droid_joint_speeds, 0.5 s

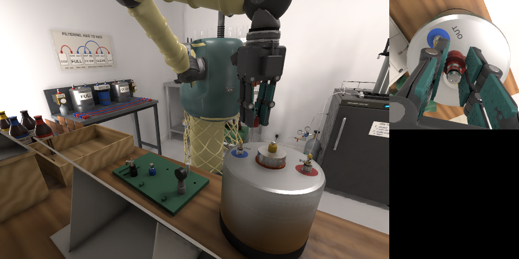R joints 134 36 41 91 126 73 -140, 805 -269 1091, 0 1 -100, 11 99 1, 23. Torso joints 608. Camera 1137 -520 1219, -88 28 -38, 31 95 -1

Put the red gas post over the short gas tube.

[-0.38, -0.28, 0.29, -0.56, -0.03, 0.16, -1.04, 0.89, 0.002]
